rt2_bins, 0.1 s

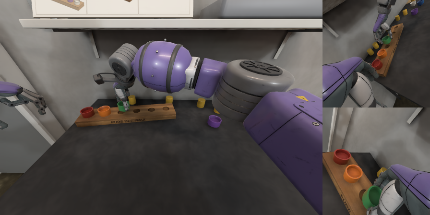R 621 166 71, -1 -1 -100, 84 54 -1, 42, tips 14 16 124, 24 74 125, 6 73 125, -10 44 55. L 477 425 122, -1 0 -100, -81 58 1, 67, tips 15 -6 125, 24 -87 125, 6 -88 125, -10 -40 66. Base. Head 0 35. Camera 224 0 334, 82 0 -57, 0 -100 0

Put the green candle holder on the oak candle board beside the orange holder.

0 128 132 127 129 128 128 181 128 128 128 128 128 128 128 128 128 128 128 128 128 128 128 128 128 128 77 128 128 128 128 128 128 128 128 128 128 128 128 128 128 128 128 128
